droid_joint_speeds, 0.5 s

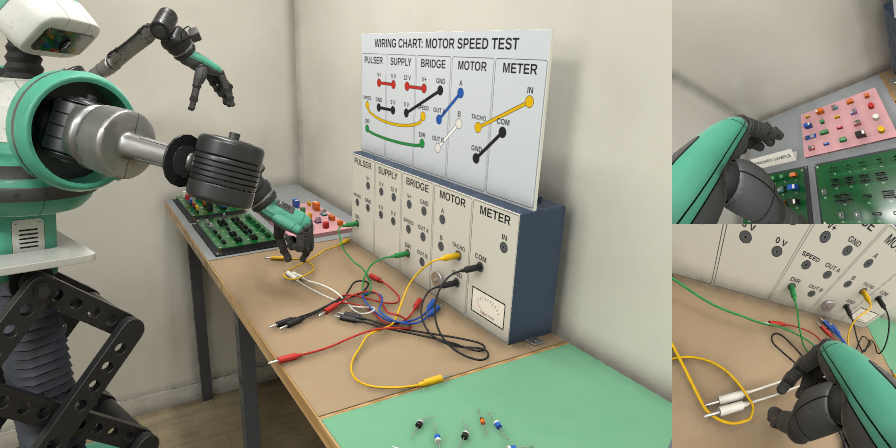R joints 72 78 -86 133 36 -87 113, 419 -304 72, 7 7 -100, 65 -76 0, 7, tips 15 31 124, 16 62 126, 6 44 75, -10 41 66, -21 39 60. L joints 99 41 -62 108 66 -100 59, 511 113 353, 0 0 -100, -100 0 0, 96, tips 15 12 123, 21 -106 124, 4 -106 125, -13 -107 122, -28 -104 102. Torso joints 252. Base. Camera -320 -1164 510, 67 67 -31, 70 -71 -1

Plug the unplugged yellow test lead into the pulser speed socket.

[0.01, -0.22, 0.02, -0.11, 0.01, -0.10, 0.02, 0.93, 0.000, 0.000, 0.000, 0.000, 0.000, 0.000, 0.000, 0.000, 0.000, 0.000, 0.000, 0.000, 0.000, 0.000, 0.000, 0.00, 0.00, 0.00, 0.00, 0.00, 0.00, 0.00, 0.00, 0.000, 0.000, 0.000, 0.000, 0.000, 0.000, 0.000, 0.000, 0.000, 0.000, 0.000, 0.000, 0.000, 0.000, 0.000, 0.000, 0.000, 0.000, 0.000]
